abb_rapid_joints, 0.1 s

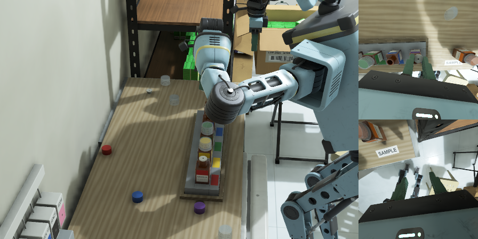R joints 139 15 -91 106 -69 89 -119, 398 -4 180, -1 0 -100, 50 -86 0, 56. L joints 121 76 -70 128 99 -106 67, 387 356 173, 9 3 -100, 25 -97 -1, 21. Torso joints 386. Base. Camera -514 1706 1102, 50 -67 -55, -80 -59 -1
T_ROB_R: MoveAbsJ [139.3,15.3,-90.8,106.4,-69.1,89.0,-119.4], vmax, fine, tool0;
T_ROB_R: g_MoveTo 56.2;
T_ROB_L: MoveAbsJ [121.2,76.2,-70.2,127.9,99.2,-105.5,67.2], vmax, fine, tool0;
T_ROB_L: g_MoveTo 21.3;
Set_torso [386.2];
Set_base [0.0,0.0,0.0];

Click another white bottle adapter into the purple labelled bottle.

T_ROB_R: MoveAbsJ [139.3,15.3,-90.9,106.4,-69.1,89.0,-119.4], vmax, fine, tool0;
T_ROB_L: MoveAbsJ [121.3,77.9,-69.2,130.7,101.3,-105.9,68.5], vmax, fine, tool0;
T_ROB_L: g_MoveTo 12.6;
Set_base [-0.1,0.0,0.0];
